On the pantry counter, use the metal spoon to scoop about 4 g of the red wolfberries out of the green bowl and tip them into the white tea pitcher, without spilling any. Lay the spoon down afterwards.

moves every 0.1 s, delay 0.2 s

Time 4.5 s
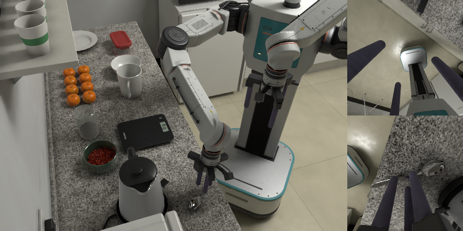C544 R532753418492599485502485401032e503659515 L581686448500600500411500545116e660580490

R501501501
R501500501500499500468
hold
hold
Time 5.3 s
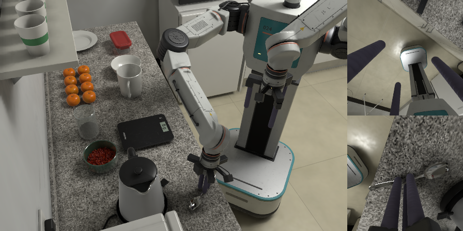C544 R532755418492599485503485401015e503661515 L581686448500600500411500545116e660580490

hold
R500496501
R500491503500501500500
R497482509500503500500
R492475517501505499500
R485469527502510496500
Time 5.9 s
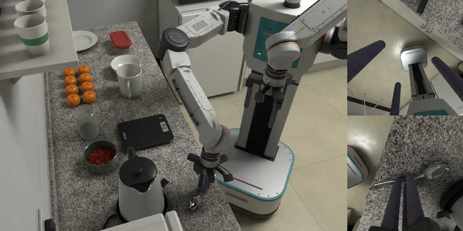C544 R532753418492599485502485401015e502658516 L581686448500600500411500545116e660580490

R479467536504516493500
R471467539504522491500
R465469537504525490500
R459472533504526489500
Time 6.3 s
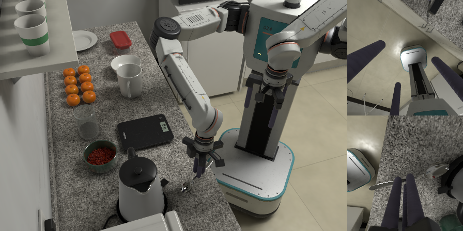C544 R524740431496599489482489402015e491651530 L581686448500600500411500545116e661580490

R454476529503527489500
R448479523501528489500
R445483518500527489500
R442488513499526490500
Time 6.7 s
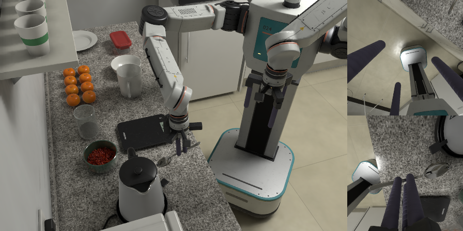C544 R505729445509599492444498417015e481651548 L581686448500600500411500545116e660580490

R440492508498526490500
R440497502497525491500
R440500498496525492500 L502499500
R443503494495523493500
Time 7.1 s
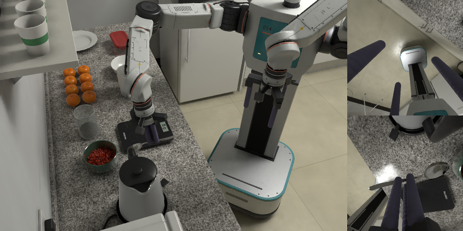C544 R478724449521596484416509446015e477654558 L581686448500600500411500545116e660580490

R450504492495520495500
R465505493497514497500
R479502494498509498500
R492500497
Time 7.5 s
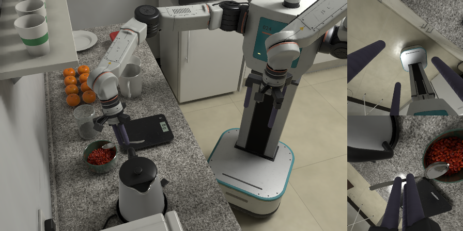C544 R454726447524593471405516474015e477659557 L581686448500600500411500545116e661580490

R500499500499501501500
hold
hold
hold
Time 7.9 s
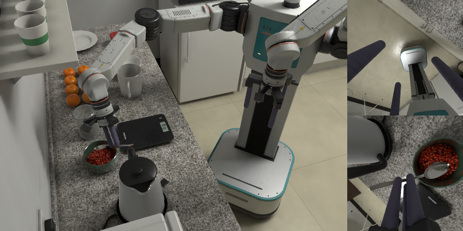C544 R451727446523592468404517479015e477660556 L581686448500600500411500545116e661580490

hold
hold
R503498500
hold
hold
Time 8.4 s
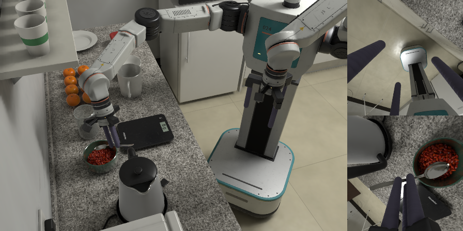C544 R451727446523592468404517479015e477660556 L581686448500600500411500545116e661580490

hold
R500502501499501498500
R499506501497501495500
R498511502495501491500
R497514502495501490500
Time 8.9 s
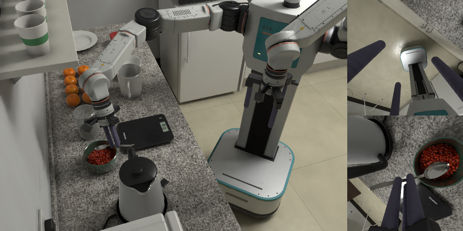C544 R451728446525591467404519480015e477661556 L581686448500600500411500545116e661580490

R497517502496501492500
R499516501
R498513502500500502500
R496510503502500505500
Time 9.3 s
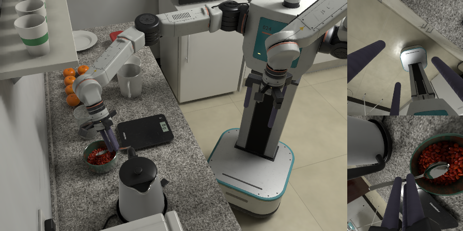C544 R449735446536585461407530480015e478667555 L581686448500600500411500545116e661580490

R494508503503500506500
R492506503504499506500
R493503503505498505500
R496499502505498506500
